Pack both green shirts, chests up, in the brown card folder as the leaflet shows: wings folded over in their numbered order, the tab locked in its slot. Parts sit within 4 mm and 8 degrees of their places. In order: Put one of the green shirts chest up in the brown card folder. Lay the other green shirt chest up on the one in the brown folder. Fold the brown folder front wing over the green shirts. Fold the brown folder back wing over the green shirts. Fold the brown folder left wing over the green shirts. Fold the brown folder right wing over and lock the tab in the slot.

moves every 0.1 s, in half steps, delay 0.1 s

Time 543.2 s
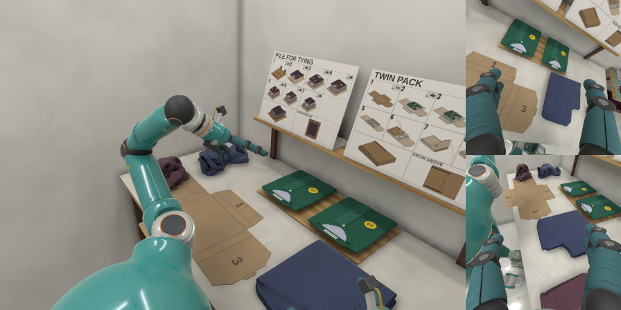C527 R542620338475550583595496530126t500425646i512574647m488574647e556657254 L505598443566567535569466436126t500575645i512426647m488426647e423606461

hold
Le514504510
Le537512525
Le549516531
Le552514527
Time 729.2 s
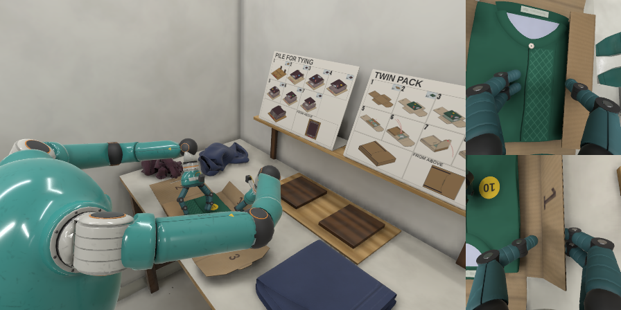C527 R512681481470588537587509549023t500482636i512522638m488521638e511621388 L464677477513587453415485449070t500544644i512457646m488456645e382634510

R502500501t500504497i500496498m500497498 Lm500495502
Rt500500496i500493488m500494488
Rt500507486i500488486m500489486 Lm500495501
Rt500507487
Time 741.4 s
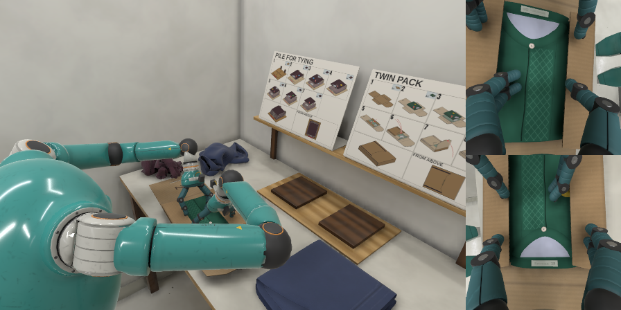C527 R481673461472588538587505550126t500426646i512573646m488574646e518616368 L464677477512587453415485449070t500544644i512457646m488457645e382635510

R498510499507500490500m500496501 L496518499499500504500
L495510496504502493500
R499506502m500497501 L491500493512504480500t500500501
R499506502500500500500 L490484491513504475500m500494501
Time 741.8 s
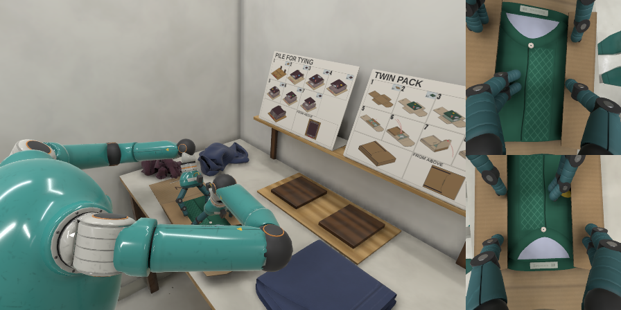C527 R481675461478588542587497550126t500425645i512573646m488572646e518616367 L464677477517588456414491449071t500544643i512457646m488455646e381635511

L483470487513502475500m500499500
L462474479513502475500m500505499e438508512
Rm500498502 L446488470513500477500m500506499
L441502466510500480500m500505499
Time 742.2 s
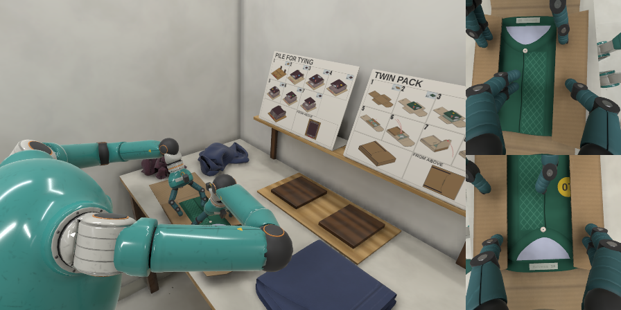C527 R481675461479588543587497550126t500425645i512573646m488572646e518616367 L460673475532588465414512451072t500544644i512457646m488452647e370636514

R500504500t500502501 L449512469509502484500
L468524480505502489500
L488530492
L505522504
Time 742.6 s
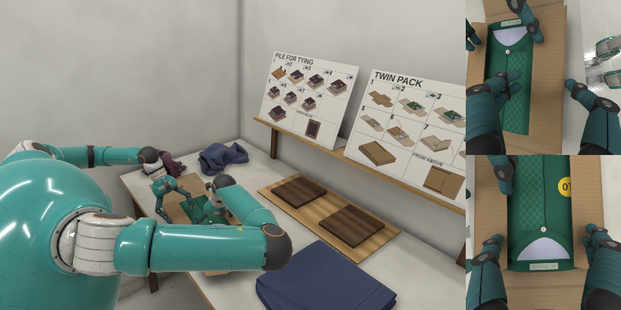C527 R481674461479588542587497550126t500425645i512573646m488573647e518616367 L450675469543585471416527453070t500544644i512457646m488456646e356639514

Rt500502500 L518510509
Rt500503500m500498500 L522502510
L520500512
L514502508
